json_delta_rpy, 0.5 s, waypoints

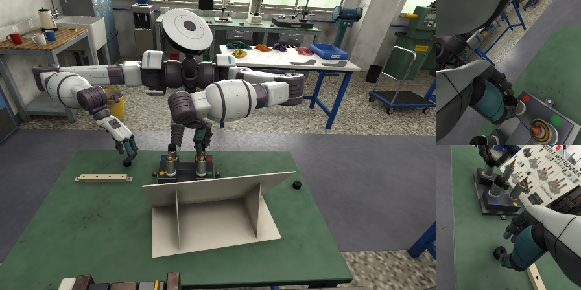R 587 -260 64, 0 0 -100, 64 77 0, 39, tips 21 29 153, 34 88 155, 9 88 154. L 606 56 122, -1 -2 -100, 89 -45 0, 22, tips 23 -37 152, 34 -80 154, 9 -79 154. Base. Camera 1422 32 717, -81 9 -58, 7 100 6

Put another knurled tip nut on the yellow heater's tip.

{"right": {"position": {"x": -0.2, "y": -0.2, "z": 0.4}, "rotation": {"roll": 0.1, "pitch": -0.1, "yaw": 0.0}, "thumb": {"thumb_x": 0.1, "thumb_y": -0.3, "thumb_z": 0.0}, "index": {"index_x": 0.0, "index_y": 0.5, "index_z": 0.0}, "middle": {"middle_x": 0.0, "middle_y": 0.1, "middle_z": 0.0}}, "left": {"position": {"x": -0.2, "y": -0.4, "z": 0.3}, "rotation": {"roll": 1.3, "pitch": -0.4, "yaw": -32.9}, "grip": 0.06, "thumb": {"thumb_x": -1.3, "thumb_y": -13.6, "thumb_z": -3.8}, "index": {"index_x": -1.2, "index_y": 6.6, "index_z": -1.9}, "middle": {"middle_x": -0.2, "middle_y": 6.1, "middle_z": -2.2}}, "base": {"forward": -0.1, "left": 0.0, "turn_left": 0.0}}
